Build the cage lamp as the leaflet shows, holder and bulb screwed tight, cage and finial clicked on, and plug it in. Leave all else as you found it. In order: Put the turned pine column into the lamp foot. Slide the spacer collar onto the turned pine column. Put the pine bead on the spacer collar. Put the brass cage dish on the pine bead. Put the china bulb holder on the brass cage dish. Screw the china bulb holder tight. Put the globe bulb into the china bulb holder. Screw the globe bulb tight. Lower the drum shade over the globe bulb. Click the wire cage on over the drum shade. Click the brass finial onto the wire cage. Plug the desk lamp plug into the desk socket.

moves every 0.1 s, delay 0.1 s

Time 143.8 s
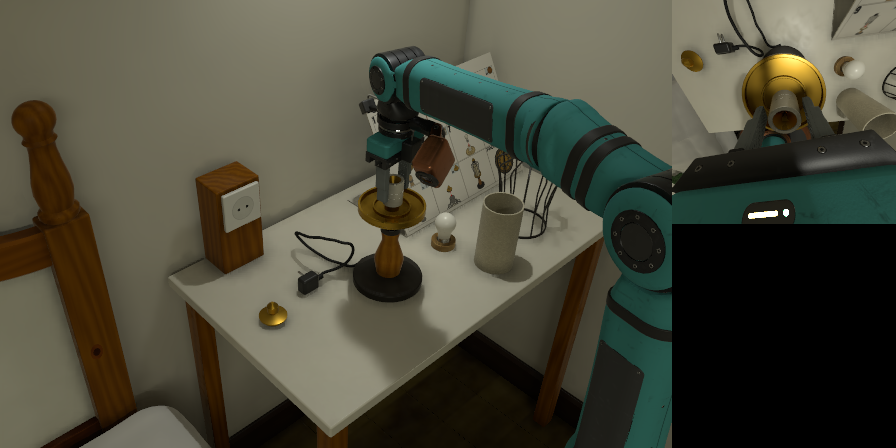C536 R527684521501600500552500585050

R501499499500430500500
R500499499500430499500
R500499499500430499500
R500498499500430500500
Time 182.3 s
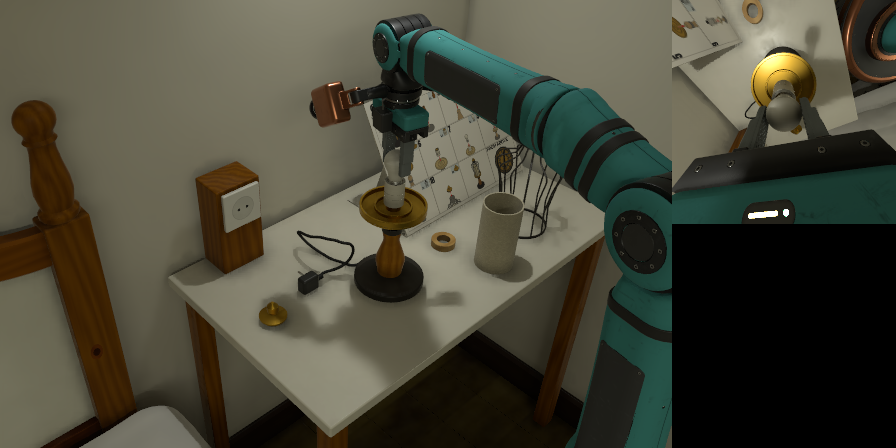C536 R528670521501600499533499406043

R500500499501569500500
R500500499501569500500
R500500499501569499500
R500500499501569499500
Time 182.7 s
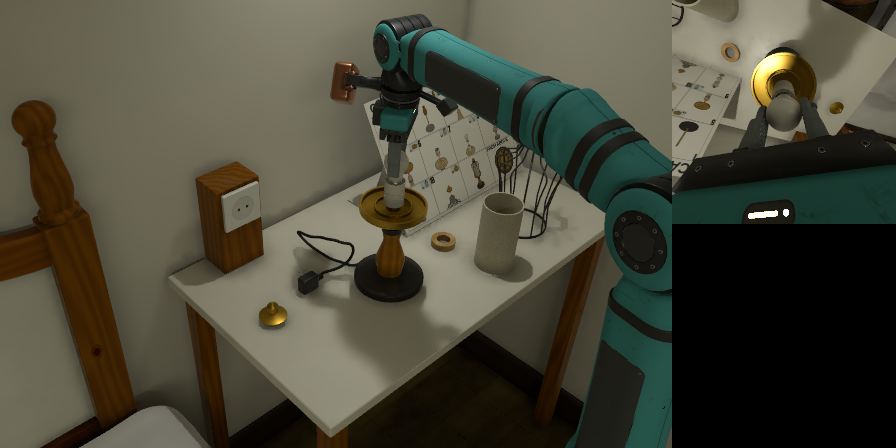C536 R528670521500600499464499407043

R500500499501569499500
R500500499501570499500
R500500499501570499500
R500500499500570498500
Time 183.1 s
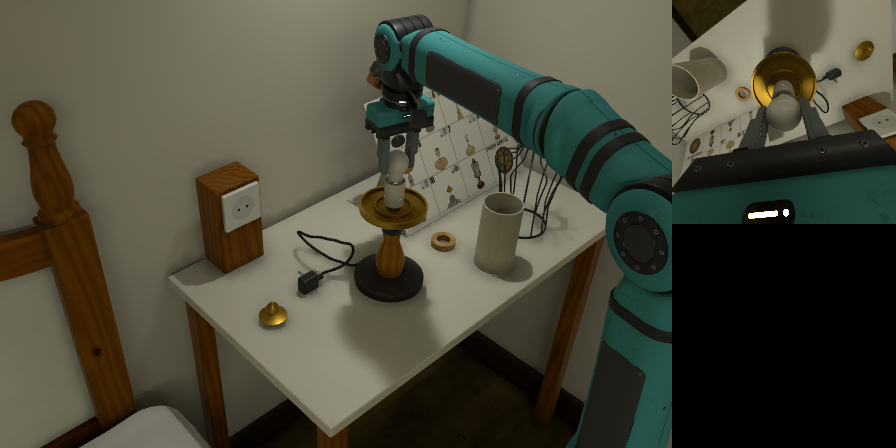C536 R528670521499600499407499463043

R501500499500569498500
R501500499500569498500
R501500499500569498500
R501500499499569498500
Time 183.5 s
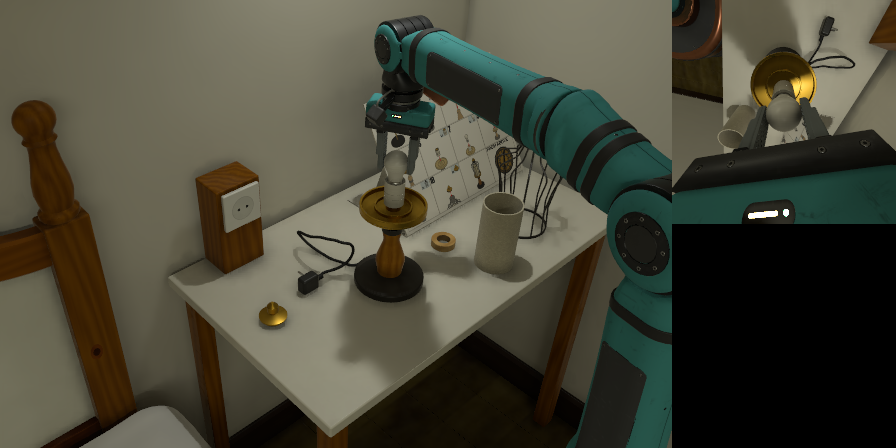C536 R527671521499600500415499553043

R501501499499570499500
R501501499499570499500
R501501499499570499500
R501501498498569499500
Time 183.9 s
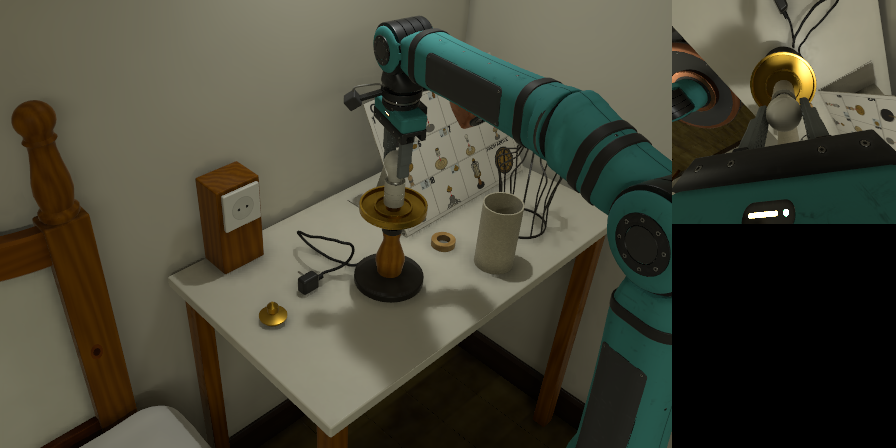C536 R527671521500600501481499598043

R501501498499569500500
R501501498499569500500
R501501498499558501500
R501501498499536501500
